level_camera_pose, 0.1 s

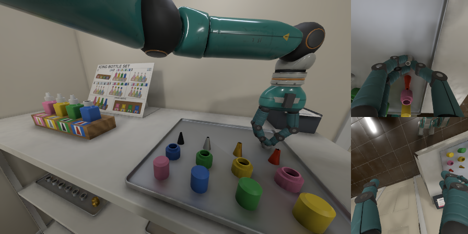R 429 -162 -66, 1 100 0, -78 0 63, 126, tips 0 -75 146, 12 74 147, -12 74 147. L 264 171 289, 1 100 0, 94 -1 -35, 1, tips 0 9 146, 12 -12 148, -12 -5 145. Base. Head 39 20. Camera 206, 0 34 94, 100 0 0
R607460233501600500422500563126t500500500i500500500m500500500 L566543322501600500594499465001t500500500i500500500m500500500 B500500500 E500500

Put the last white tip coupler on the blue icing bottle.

L566543322501600499594499465000t500492497i500510497m500502500
